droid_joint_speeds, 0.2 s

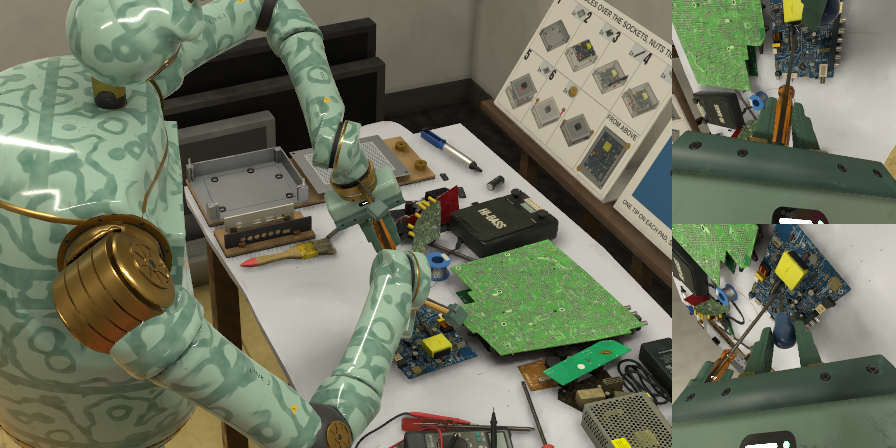R joints 46 7 -59 90 68 -79 -76, 463 107 90, 17 59 -79, -31 -73 -61, 28. L joints 107 46 -122 126 78 -81 -156, 456 215 157, 39 8 -92, -92 1 -39, 20. Torso joints 318. Base. Camera 159 -1186 1159, 13 82 -56, 99 -15 0

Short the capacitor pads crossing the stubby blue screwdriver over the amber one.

[-0.06, -0.03, 0.00, -0.17, 0.01, 0.19, -0.19, 0.79, -0.03, -0.07, 0.01, -0.05, -0.01, 0.01, 0.03, 1.00, 0.000, 0.000, 0.000, 0.00]
